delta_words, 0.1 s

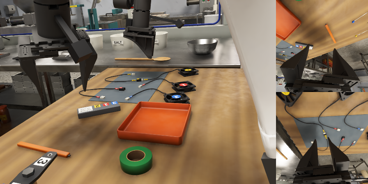R 30 177 834, -16 99 3, -17 1 -99, 36. L -151 137 415, -18 95 25, -91 -7 -40, 75. Camera 275, -3 35 93, 100 9 0

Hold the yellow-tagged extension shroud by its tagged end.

R left 30 down 25 near 2 ccw 4 tipleft 2 L left 1 away 31 tipaway 2 cw 12 tipleft 4
